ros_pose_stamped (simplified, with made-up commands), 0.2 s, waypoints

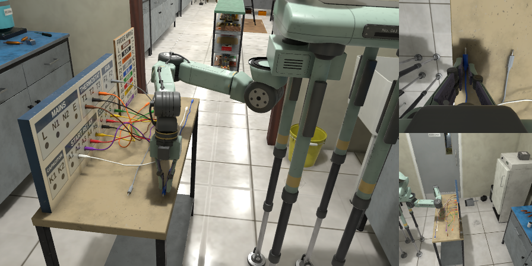R 512 281 813, 0 14 -99, 100 2 0, 10. Base. Camera 363 1019 1410, 6 -87 -49, -99 -10 4
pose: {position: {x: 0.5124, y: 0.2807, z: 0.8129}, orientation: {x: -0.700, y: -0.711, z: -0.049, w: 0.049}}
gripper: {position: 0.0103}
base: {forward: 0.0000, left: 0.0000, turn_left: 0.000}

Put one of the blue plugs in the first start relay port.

pose: {position: {x: 0.5224, y: 0.2817, z: 0.8429}, orientation: {x: -0.743, y: -0.666, z: -0.052, w: 0.045}}
gripper: {position: 0.0004}
base: {forward: 0.0005, left: 0.0000, turn_left: -0.001}
